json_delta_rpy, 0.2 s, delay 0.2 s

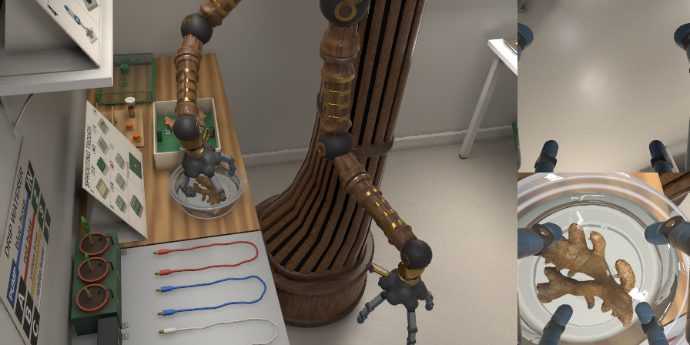R 432 148 833, -25 -8 -96, -31 95 0, 129, tips 0 -75 179, 74 0 178, 0 74 179, -75 0 179. L -43 680 715, 0 0 -100, 0 -100 0, 195, tips 0 110 179, 110 0 179, 0 -110 179, -110 0 179. Base. Camera 586 1460 2138, -17 -71 -69, -98 21 2

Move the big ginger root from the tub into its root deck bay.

{"right": {"position": {"x": 0.2, "y": 0.0, "z": -2.3}}}
